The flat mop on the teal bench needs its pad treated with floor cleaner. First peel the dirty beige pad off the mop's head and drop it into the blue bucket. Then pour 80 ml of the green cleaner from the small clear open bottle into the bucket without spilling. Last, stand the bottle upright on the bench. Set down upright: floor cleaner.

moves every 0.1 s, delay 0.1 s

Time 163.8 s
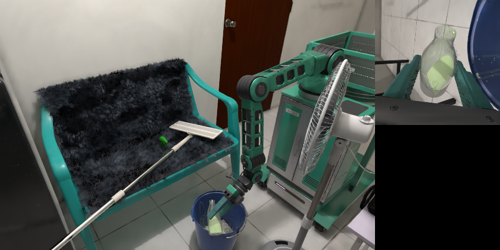C532 R534739436431557456546582535059e577598494

hold
hold
R501499501509493506500
R501499501517485512500
R501498499522481515500
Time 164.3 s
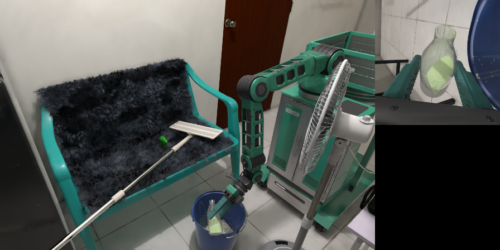C532 R534740436431558456543581540059e577598492

R500498501522482514500e521505470
R500498500522482515500e522506472
R500498501522483515500e523509472
R501498499522483515500e526510471
R500497501521483514500e525509474
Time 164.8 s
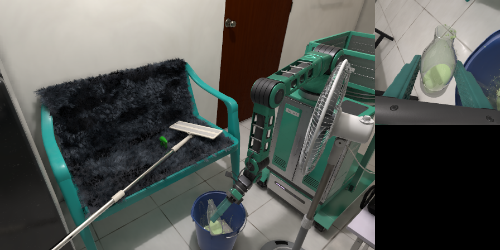C532 R534740436431557455503564577059e589596476

R500491504515489508500
R501483509510495501500
R501470516511499497500
R501459523514499495500e506449495
R499453530515500495500e505443500
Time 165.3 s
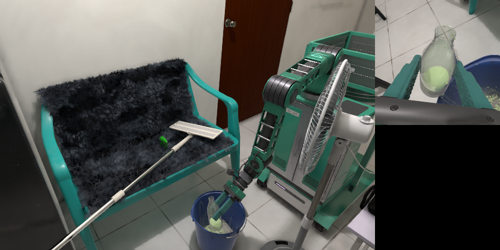C532 R534734439433562459482540590059e596587467

R499454535514501496500e504448504
R499459541511503497500
R498461547509505499500
R497465551507507500500
R497466552506507501500
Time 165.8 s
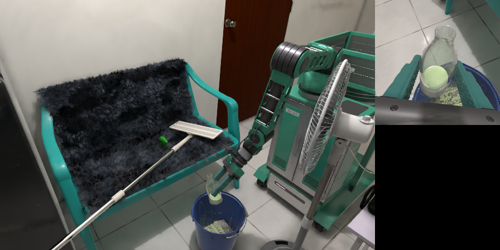C532 R533712458436573476487520597059e599558469

R497467553506507501500
R497468551506507501500
R497467552506508501500e496480514
R496469552505509501500e495483514
R496471554505509501500
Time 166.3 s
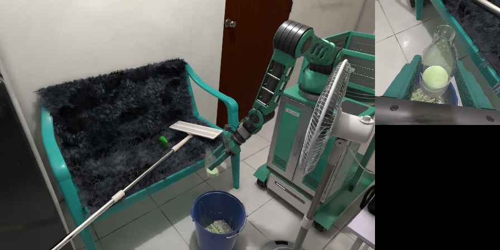C532 R532695484433574492499510600059e600542476

R497475554505509502500
R497476557505510502500
R498479555504511502500
R497481558504512502500
R498484557504513503500
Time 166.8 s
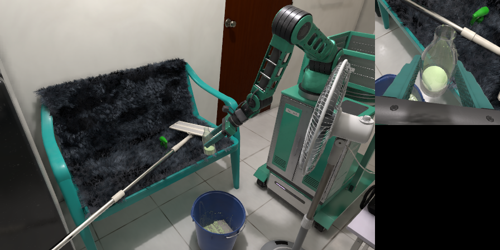C532 R530682513432572509516502599059e599533483

R497486558504514503500
R498489559503514503500
R497491561503515503500
R498493561503516503500
R498494561503516504500
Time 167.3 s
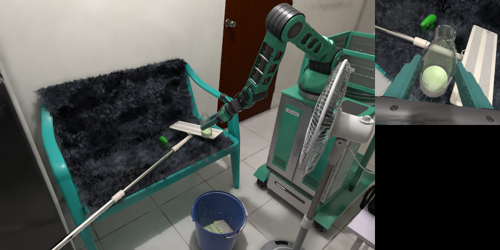C532 R528676543433568530539498592059e594533489

R499495563502517504500
R499495562502517504500
R499495562503517503500
R499496561503516503500e480519519
R500496560502516503500e479518522
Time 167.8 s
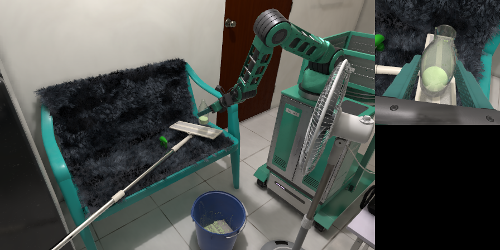C532 R527674575442562552565498576059e586539496

R500499559502515504500e479522522
R500504553502513503500e480526518
R500514544502510502500e480533515
R500524535501507501500e481540512
R500532525e482546509
